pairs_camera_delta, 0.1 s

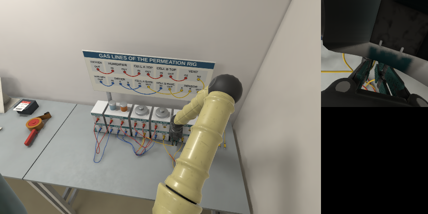R 100 243 1240, -2 68 74, 99 11 -7, 13. Camera 1945, 3 -73 -68

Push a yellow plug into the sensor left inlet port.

position x=+0 y=+1 z=-1 rotation rx=+0.0 ry=+0.0 rz=+0.0 grip=+15
